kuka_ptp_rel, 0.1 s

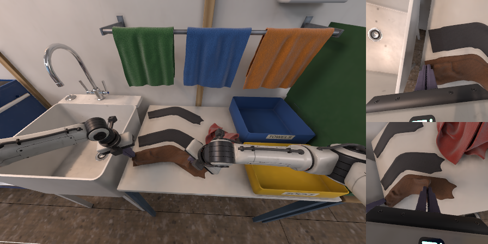R joints 60 34 -87 122 39 -77 125, 422 -39 849, 40 23 -89, -49 -76 -42, 5. L joints 68 58 -90 106 66 -64 70, 470 258 809, 21 -8 -97, 27 -95 14, 2. Torso joints 388. Base. Head 0 45. Camera 151 0 1359, 71 0 -71, 0 -100 0

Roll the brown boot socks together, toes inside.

R: PTP_REL {A1 1.32, A2 -1.88, A3 0.37, A4 -2.00, A5 3.60, A6 -2.23, A7 -1.16}
R: GRIP(6.9)
L: PTP_REL {A1 -0.14, A2 -0.18, A3 -0.04, A4 -0.19, A5 -0.10, A6 0.12, A7 0.05}
L: GRIP(3.6)
